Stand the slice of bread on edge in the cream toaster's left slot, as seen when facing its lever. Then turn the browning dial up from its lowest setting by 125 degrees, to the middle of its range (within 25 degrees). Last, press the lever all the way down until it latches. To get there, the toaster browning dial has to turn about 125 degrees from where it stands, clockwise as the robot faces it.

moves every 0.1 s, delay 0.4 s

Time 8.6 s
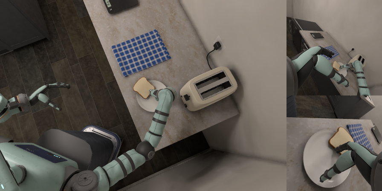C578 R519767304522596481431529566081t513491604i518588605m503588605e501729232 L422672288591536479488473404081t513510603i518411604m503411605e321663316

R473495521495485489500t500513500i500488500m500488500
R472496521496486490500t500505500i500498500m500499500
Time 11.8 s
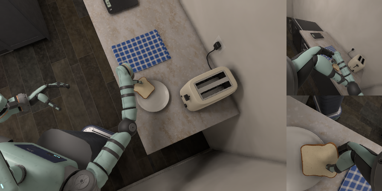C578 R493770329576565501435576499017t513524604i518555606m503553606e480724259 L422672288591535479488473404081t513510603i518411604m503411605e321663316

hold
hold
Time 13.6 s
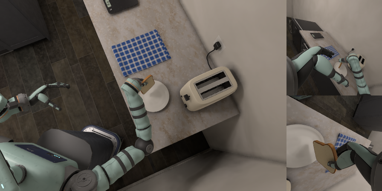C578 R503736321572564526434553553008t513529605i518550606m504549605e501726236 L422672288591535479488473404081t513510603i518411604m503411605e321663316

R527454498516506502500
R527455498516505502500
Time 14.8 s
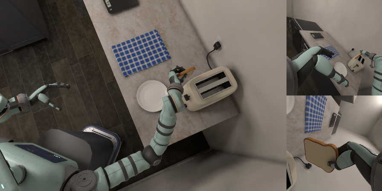C578 R548696319574549547445504583008t513529604i518549606m504549606e508718228 L422672288591536479488473404081t513510603i518411604m503411605e321663316

R537503500
R528502499
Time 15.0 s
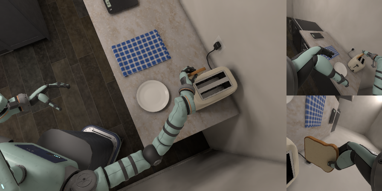C578 R560697319574547548445500584008t513529604i518549606m504549606e509716229 L422672288591536479488473404081t513510603i518411604m503411605e321663316

R519500499
R509499499
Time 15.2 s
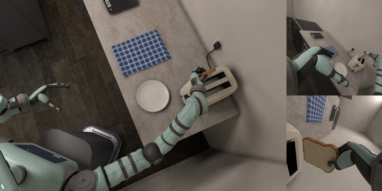C578 R571698319574547548445500584008t513529604i518549606m504549606e509711232 L422672287591536479488473404081t513510603i518411604m503411605e321663316

hold
hold
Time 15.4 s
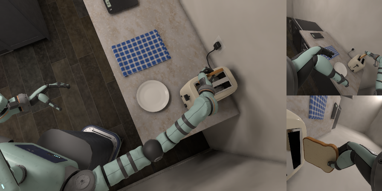C578 R579699319574547548445500584008t513529604i518549606m504549606e509704235 L422672288591536479488473404081t513510603i518411604m503411605e321663316

hold
hold
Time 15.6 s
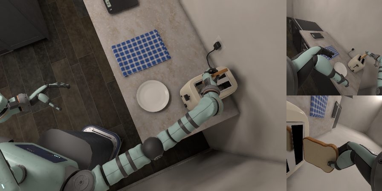C578 R583699319574547548445500584008t513529604i518549606m504549606e509698237 L422672288591536479488473404081t513510603i518411604m503411605e321663316

hold
R496498499
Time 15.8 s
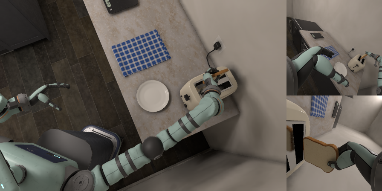C578 R583699319574547548446500584008t513529604i518549606m504549606e508696238 L422672288591536479488473404081t513510603i518411604m503411605e321663316

R495497499
hold
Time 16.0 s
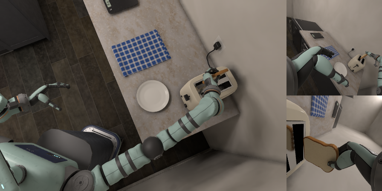C578 R583699319574547548446500584008t513529604i518549606m504549606e508696238 L422672288591536479488473404081t513510603i518411604m503411605e321663316

hold
hold
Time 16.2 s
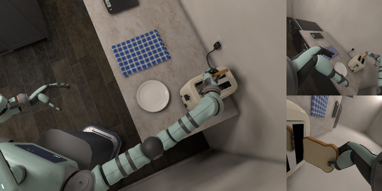C578 R583699319574547548446500584008t513529604i518549606m504549606e508696238 L422672288591536479488473404081t513510603i518411604m503411605e321663316

R497506499
R496513500500499500500
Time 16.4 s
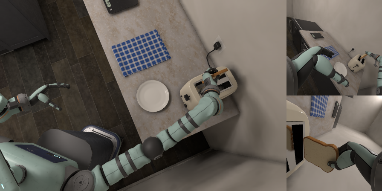C578 R582699319574547548446500584008t513529604i518549606m504549606e508697238 L422672288591536479488473404081t513510603i518411604m503411605e321663316

R496516500
R497518499
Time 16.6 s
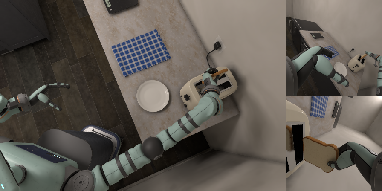C578 R582699319574547548446500584008t513529604i518549606m504549606e508697238 L422672288591536479488473404081t513510603i518411604m503411605e321663316

R498521498
R498523499
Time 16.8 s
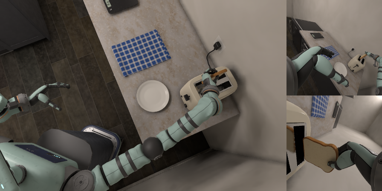C578 R582701319574547548446500584008t513529604i518549606m504549606e509699237 L422672288591536479488473404081t513510603i518411604m503411605e321663316

R498524499
R498524499
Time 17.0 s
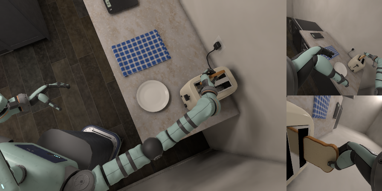C578 R582706319574547548445500584008t513529604i518549606m504549606e508701237 L422672288591536479488473404081t513510603i518411604m503411605e321663316

R497519499
R497513499
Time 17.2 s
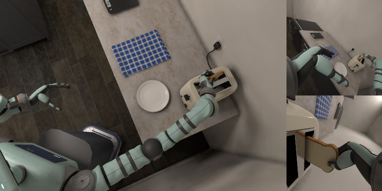C578 R582711319574547548445500584008t513529604i518549606m504549606e508705236 L422672288591536479488473404081t513510603i518411604m503411605e321663316

R498506499
hold
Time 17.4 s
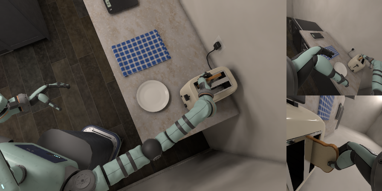C578 R582718319574547548445500583008t513529604i518549606m504549606e508709235 L422672288591536479488473404081t513510603i518411604m503411605e321663316

hold
hold
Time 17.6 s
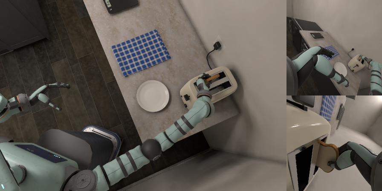C578 R582721319574547548445500583008t513529604i518549606m504549606e507711235 L422672288591536479488473404081t513510603i518411604m503411605e321663316

hold
Rt500494500i500506500m500506500
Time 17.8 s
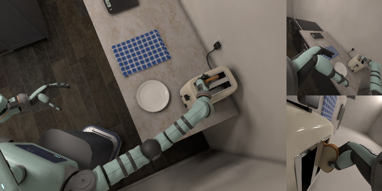C578 R582723319574547548445500583008t513529604i518549606m504549606e507712235 L422672288591536479488473404081t513510603i518411604m503411605e321663316

R497496498t500487500i500511500m500511500
R489490494t500483500i500516500m500516500
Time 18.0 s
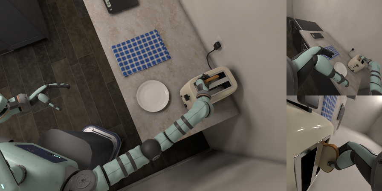C578 R582722319574547548445500583008t513529604i518549606m504549606e507712235 L422672288591536479488473404081t513510603i518411604m503411605e321663316

R478484489499500499500t500485500i500515500m500515500
R467485483495500497500
R458488479491501496500
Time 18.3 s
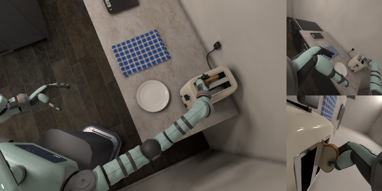C578 R582722319574547548445500583010t513528604i518550606m504550606e507711235 L422672288591536479488473404081t513510603i518411604m503411605e321663316

R453492477489501495500
R452495476487501494500e503512475
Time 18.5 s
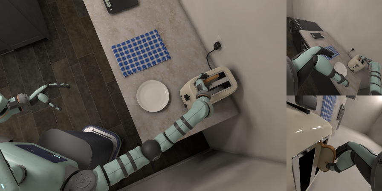C578 R580721318574547548445500584028t513518605i518559606m503559606e508714233 L422672288591536479488473404081t513510603i518411604m503411605e321663316

R453497476486502494500e503506480
R455498476485502495500e504499483
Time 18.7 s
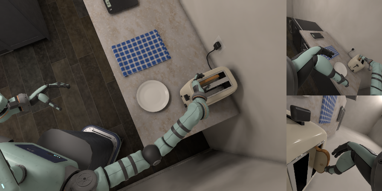C578 R574718315575547546445504584044t513511605i518567606m503568606e508720227 L422672288591536479488473404081t513510603i518411604m503411605e321663316

R460502478484502494500
R468508480484502494500
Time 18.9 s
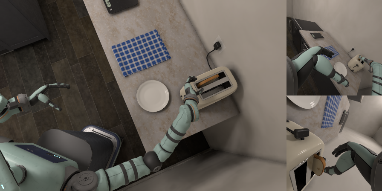C578 R564716310577548542447513584047t513509605i518569606m503569606e509724219 L422672287591536479488473404081t513510603i518411604m503411605e321663316

R483518485484502494500
R496526491483502493500
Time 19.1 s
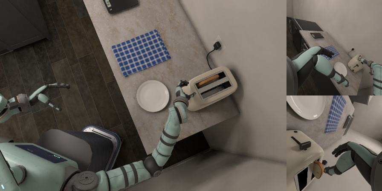C578 R553716305580548535449524583047t513509605i518569606m503569606e510725214 L422672287591536479488473404081t513510603i518411604m503411605e321663316

R503530493483502493500
R505531494484503494500
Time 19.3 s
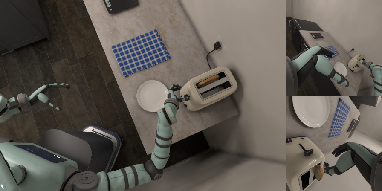C578 R545716300583548528452536580047t513509605i518569606m503569606e511724211 L422672288591536479488473404081t513510603i518411604m503411605e321663316

R505531494484503493500e496507508
R505531494484502493500e495509508
